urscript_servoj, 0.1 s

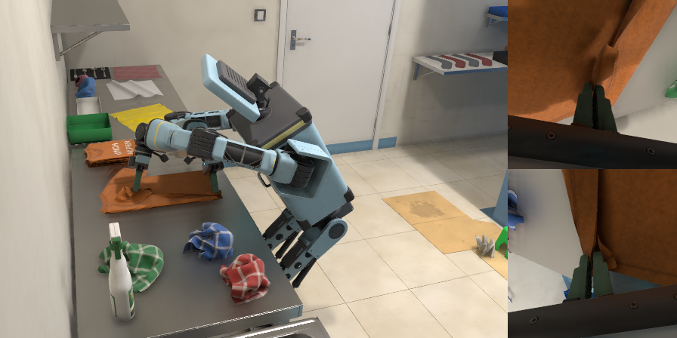R joints 111 26 -79 135 75 -62 109, 316 61 930, -1 65 -76, 2 -76 -65, 5. L joints 140 -10 -113 62 -89 94 -117, 602 -5 944, 32 44 -84, 0 89 46, 3. Torso joints 349. Base. Camera 715 1669 1887, -29 -84 -46, -95 31 3
servoj([1.9369, 0.4492, -1.3827, 2.3552, 1.3126, -1.0874, 1.9011]) # right
rq_move(244) # right
servoj([2.4443, -0.1760, -1.9770, 1.0857, -1.5513, 1.6350, -2.0432]) # left
rq_move(247) # left
set_torso([0.349])
set_base([0.000, 0.000, 0.0000])

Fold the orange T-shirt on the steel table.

servoj([1.8967, 0.4848, -1.3825, 2.3760, 1.2743, -1.0413, 1.8849]) # right
rq_move(239) # right
servoj([2.3805, -0.1904, -1.9341, 1.0728, -1.6557, 1.6787, -2.0329]) # left
rq_move(253) # left
set_base([0.000, 0.000, -0.0001])
